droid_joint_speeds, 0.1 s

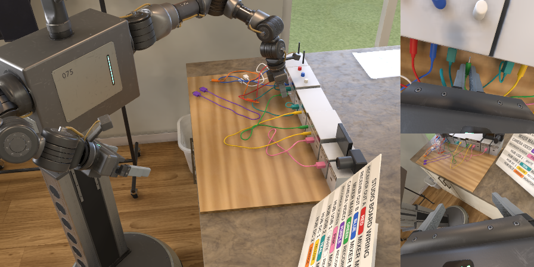R joints -43 130 46 129 -16 24 94, 432 -143 358, 4 75 -66, 100 -6 0, 110. L joints 99 90 -120 88 -57 -9 -49, 366 715 65, 19 17 -97, 69 -72 1, 11. Torso joints 863. Base. Camera 1078 -602 1028, -52 59 -62, 77 63 -6

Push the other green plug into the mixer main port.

[0.00, 0.00, 0.00, 0.00, 0.00, 0.00, 0.00, 0.00, -0.02, -0.06, -0.01, -0.11, 0.03, 0.05, -0.02, 0.99, 0.000, 0.000, 0.000, 0.00]
